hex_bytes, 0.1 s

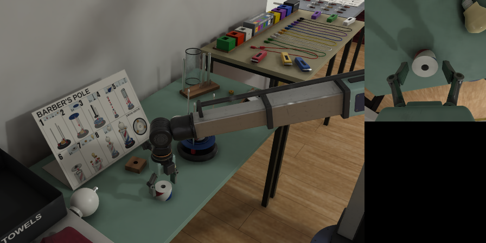R -61 854 864, 0 100 1, 76 -1 65, 78. Base. Camera 893, 0 56 83, 100 0 0

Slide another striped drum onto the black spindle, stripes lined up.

7FF8028068008008002FB800800800
